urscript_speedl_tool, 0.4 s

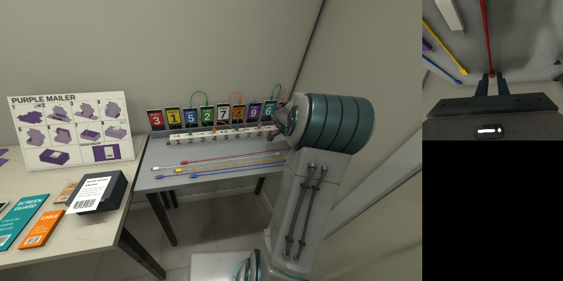R 423 446 535, 60 79 11, -18 0 98, 19. Head -2 38. Camera 464, 0 61 79, 100 0 0

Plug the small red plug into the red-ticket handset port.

speedl(in_tool([0.000, 0.000, 0.001, 0.00, 0.00, 0.00]), a=5)
rq_move(255)
set_head([0.00, 0.00])
